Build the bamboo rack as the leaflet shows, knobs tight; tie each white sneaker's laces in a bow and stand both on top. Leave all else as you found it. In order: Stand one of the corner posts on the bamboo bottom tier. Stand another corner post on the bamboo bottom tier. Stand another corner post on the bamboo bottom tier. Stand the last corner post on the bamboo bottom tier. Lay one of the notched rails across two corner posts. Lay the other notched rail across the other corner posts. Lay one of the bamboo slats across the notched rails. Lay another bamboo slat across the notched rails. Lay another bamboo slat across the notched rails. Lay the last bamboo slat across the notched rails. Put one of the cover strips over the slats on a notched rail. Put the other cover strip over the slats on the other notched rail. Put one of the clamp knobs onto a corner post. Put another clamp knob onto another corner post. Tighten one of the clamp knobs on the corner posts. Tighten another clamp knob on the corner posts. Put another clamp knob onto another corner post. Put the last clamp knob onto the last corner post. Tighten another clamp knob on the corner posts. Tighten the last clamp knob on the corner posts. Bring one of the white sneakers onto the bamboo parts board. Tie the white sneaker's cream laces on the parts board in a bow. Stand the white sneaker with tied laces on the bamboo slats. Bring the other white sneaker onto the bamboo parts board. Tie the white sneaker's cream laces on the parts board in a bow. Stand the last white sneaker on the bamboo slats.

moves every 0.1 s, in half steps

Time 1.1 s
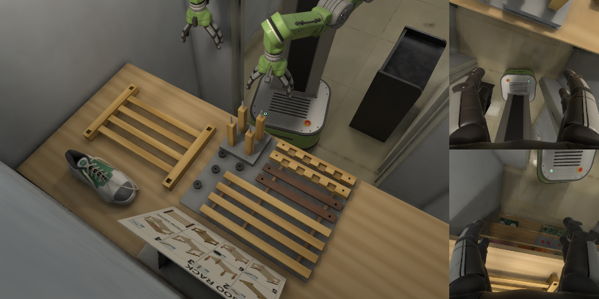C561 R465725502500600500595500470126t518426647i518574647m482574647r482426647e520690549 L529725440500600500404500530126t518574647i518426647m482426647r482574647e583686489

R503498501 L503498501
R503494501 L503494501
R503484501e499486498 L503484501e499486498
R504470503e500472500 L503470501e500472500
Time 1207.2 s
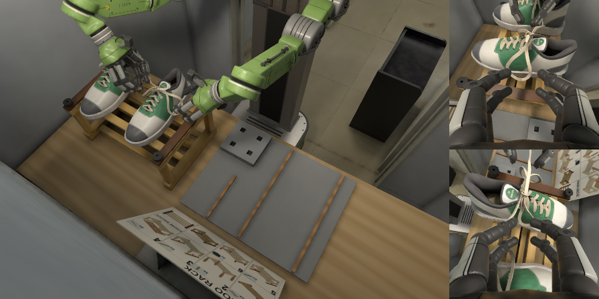C561 R425686412545582464463480409020t519481647i518517646m482519647r482481647e451652488 L462688394432567530540500592043t518529647i518471646m482471647r482529646e547665437

Ri500508501
Ri500505500
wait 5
R501498502
hold
hold
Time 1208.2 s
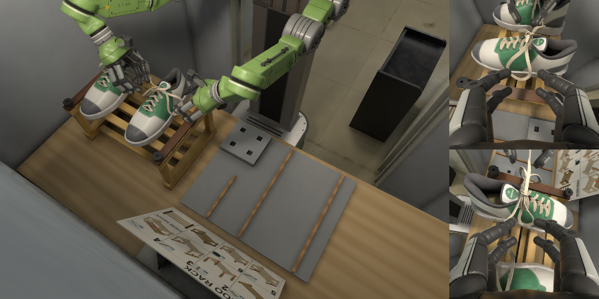C561 R425686412545582464463480409029t519479647i518524646m482524647r482479647e451652488 L462688394432567530540500592043t518529647i518471646m482471647r482529646e547665437

hold
R495488507 L512490498
R489476513 L521480493
R486468516 L527474491e505496493
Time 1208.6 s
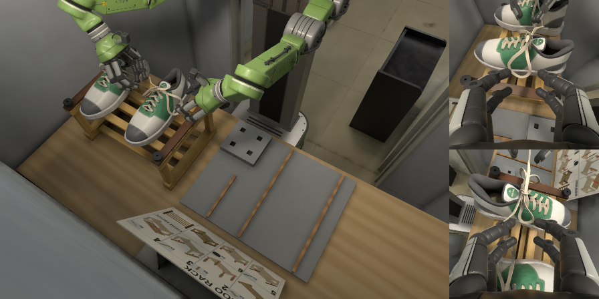C561 R423683414545582464463480409029t519479647i518524646m482524647r482479647e450651488 L464685393432567530540500592043t518529647i518471646m482471647r482529646e548664437

R485468515e487484496 L526476493e503504489
R485468515e487488496 L527476491e503500489
R487472514502500499500e487488496 L523478493e501498488
R493482508e492486497 L515484494e501496493
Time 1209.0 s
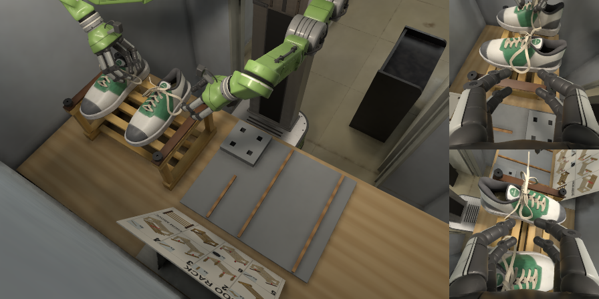C561 R419677416545582464463480409029t519479647i518524646m482524647r482479647e448648488 L469681391432567530540500592043t518529647i518471646m482471647r482529646e549664436

Re496496497 Le499500494
L504498503
hold
R504494503 L503496501
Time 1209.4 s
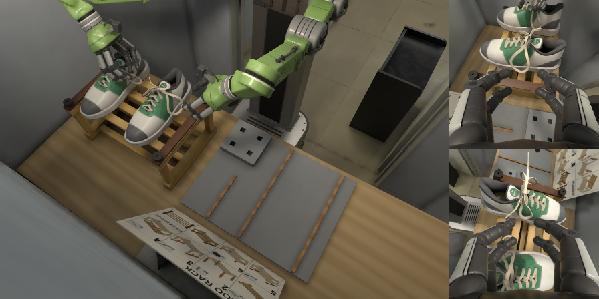C561 R419677417545582464463481409029t519479647i518524646m482524647r482479647e448647488 L469680391432567530540500592043t518529647i518471646m482471647r482529646e549664435

R502480504495508496500 L512486498
R503464505491518491500 L524472494
R505456506487524489500 L532464492
R506456508486524487500 L538462491
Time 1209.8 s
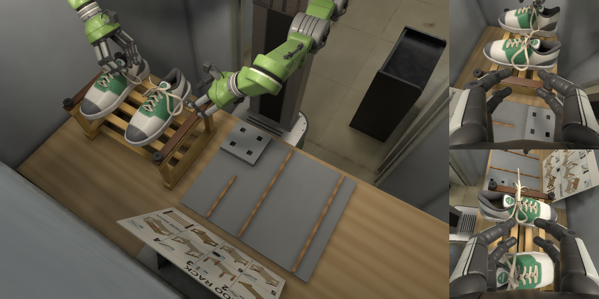C561 R420671417545577455452478415029t519479647i518524646m482524647r482479647e449647491 L473676389432567530540500592043t518529647i518471646m482471647r482529646e550661435

R505460506486524487500e505502513 L541466492e505512479
R505462504486524487500 L543470491e505518479
R505466504485524488500 L543476491e508506485
R505472504486522489500 L537478494e509496491
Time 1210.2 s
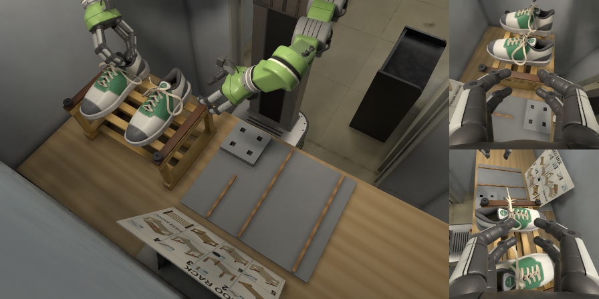C561 R420662417541567438434474429029t519479647i518524646m482524647r482479647e452651497 L483669387432567530540500592043t518529647i518471646m482471647r482529646e552662432

R505482504492514493500 L524488499
R504492503496504497500
hold
R501500502
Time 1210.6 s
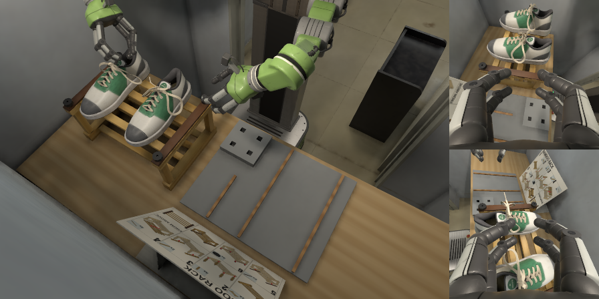C561 R421661417540564434431474432029t519479647i518524646m482524647r482479647e453654498 L485668387432567530540500592043t518529647i518471646m482471647r482529646e553662431

hold
hold
R504494503 L504492503
R504480503e496488497 L504480503e499482498
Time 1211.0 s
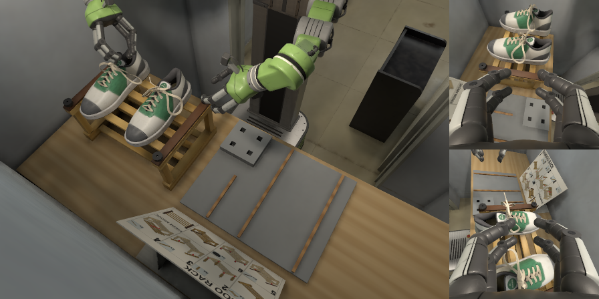C561 R421660417540564435431474432029t519479647i518524646m482524647r482479647e453654498 L485667387432567530540500592043t518529647i518471646m482471647r482529646e553662431

R501464502e495472496 L503464501e498466496
R501454502e496460497 L501454502e498458496
R502454504e497458499 L501454502e498458496
R502462504e499462498 L501462502e499462498
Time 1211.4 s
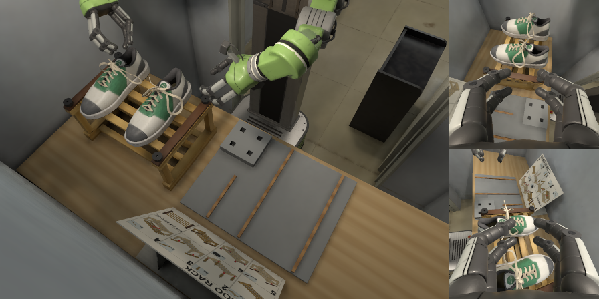C561 R420651417540564435431474432029t519479647i518524646m482524647r482479647e452646498 L485658387432567530540500592043t518529647i518471646m482471647r482529646e553654431

R501478502e500476500 L503480501e498474501
R503494501 Le501490502
hold
hold
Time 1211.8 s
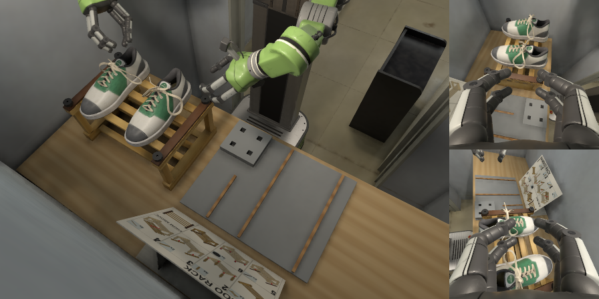C561 R421650417540564435431474432029t519479647i518524646m482524647r482479647e453643498 L485657387432567530540500592043t518529647i518471646m482471647r482529646e553650432

hold
hold
hold
hold
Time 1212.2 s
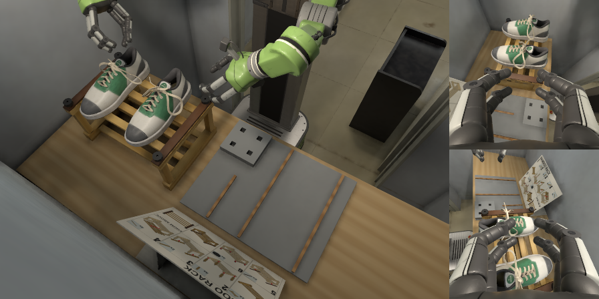C561 R421649417540564435431474432029t519479647i518524646m482524647r482479647e453643498 L485657387432567530540500592043t518529647i518471646m482471647r482529646e553650432

hold
hold
hold
hold
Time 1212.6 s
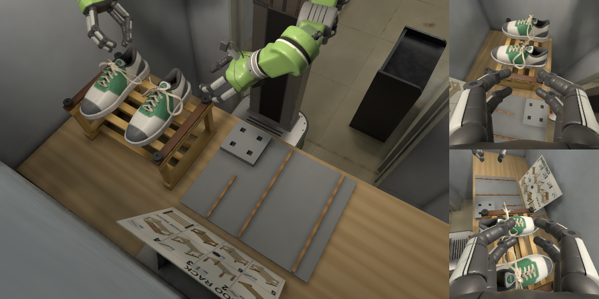C561 R421649417540564435431474432029t519479647i518524646m482524647r482479647e453643498 L485657387432567530540500592043t518529647i518471646m482471647r482529646e553650432

done
